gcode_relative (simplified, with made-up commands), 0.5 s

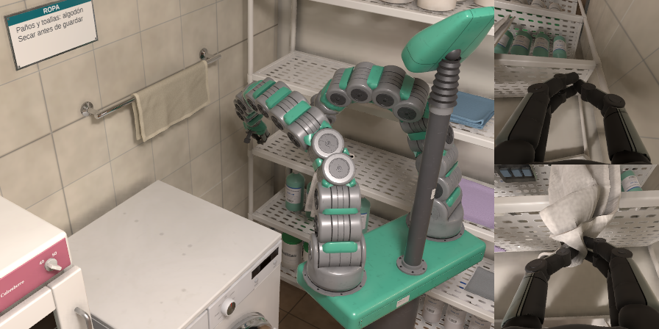R 536 -209 886, 25 -61 -75, 93 37 0, 1, tips 0 -4 143, 12 14 147, -12 14 148. L 786 -18 902, 37 -43 -82, 86 49 13, 0, tips 0 4 144, 12 -5 146, -12 -6 147. Camera -899 1138 2051, 71 -46 -53, -55 -84 0

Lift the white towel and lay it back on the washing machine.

T1 G91 G1 X0.0 Y0.0 Z0.0 A0.0 B0.0 C0.0 S0.0
